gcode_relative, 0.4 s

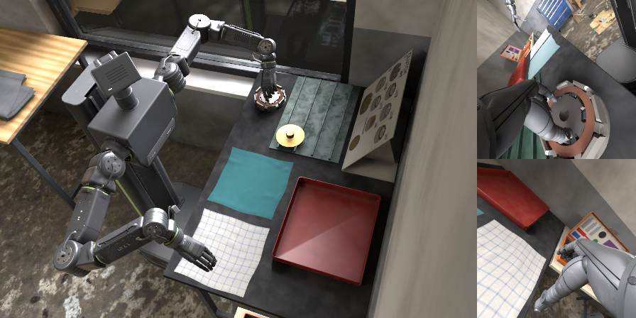R 460 -332 173, 0 0 -100, 100 0 0, 81, tips 13 -10 103, 18 89 104, 3 90 105, -11 90 102, -24 88 86. L 344 469 37, 15 1 -99, -22 97 -2, 36, tips 13 -6 104, 13 -74 105, 5 -37 63, -8 -34 56, -18 -33 50. Base. Camera 949 -679 1422, -35 47 -81, 90 42 -14

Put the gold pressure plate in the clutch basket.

T2 G91 G1 X0.0 Y0.0 Z0.0 A0.0 B0.0 C0.0 S21.9
T2 M100 (thumb) 0.0 -14.5 -1.0
T2 M100 (index) 0.7 16.7 -0.5
T2 M100 (ring) 0.0 0.0 -1.3
T2 M100 (little) 0.0 0.0 -1.2
